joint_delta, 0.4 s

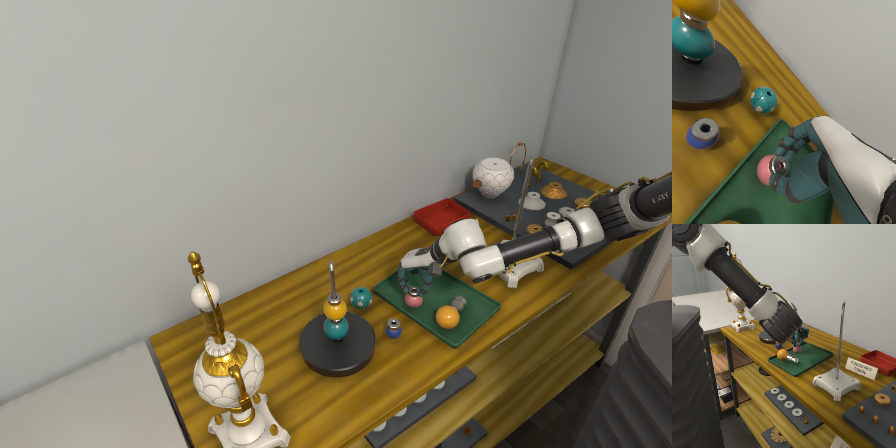R joints -18 43 95 10 -52 59, 355 -520 57, 0 0 -100, 76 -65 0, 23, tips 15 27 124, 24 64 126, 6 65 125, -10 42 56, -22 42 51. Torso joints 443. Base. Camera 578 289 855, -4 -82 -58, -99 9 -6

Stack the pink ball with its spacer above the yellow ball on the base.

R510487499478471535507t500495500i500504500m500504500r500500500l501500500 B500500500
